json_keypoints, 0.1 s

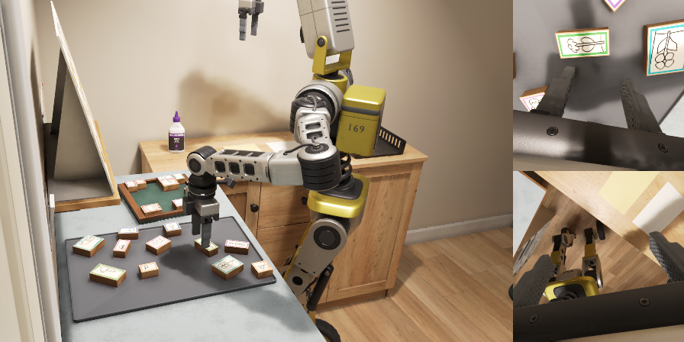R 387 -253 451, 0 0 -100, 0 -100 0, 110. L 239 463 70, 0 0 -100, -71 71 0, 54. Base. Camera -180 1444 756, 25 -87 -42, -95 -31 7
{"right": {"points": [386.6, -252.8, 571.4, 386.6, -187.8, 451.4, 386.5, -317.8, 451.4]}, "left": {"points": [238.4, 462.8, 189.8, 212.8, 489.0, 69.7, 265.0, 436.9, 69.9]}, "base": [0.0, 0.0, 0.000]}

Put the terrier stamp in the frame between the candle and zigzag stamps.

{"right": {"points": [386.5, -253.2, 571.1, 386.6, -188.1, 451.1, 386.5, -318.1, 451.1]}, "left": {"points": [170.7, 469.3, 186.8, 145.3, 495.6, 66.7, 197.0, 443.0, 66.9]}}
